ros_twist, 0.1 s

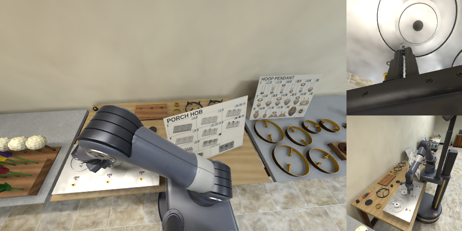R 205 487 93, 0 -1 -100, 70 -71 1, 7. Base. Camera 13 149 778, 59 -5 -81, -9 -100 0

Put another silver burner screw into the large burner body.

twist: {linear: {x: 0.001, y: 0.006, z: -0.034}, angular: {x: 0.00, y: 0.00, z: 0.00}}
gripper: {position: 0.000}
cmd_vel: {linear: {x: 0.000, y: 0.000}, angular: {z: 0.00}}
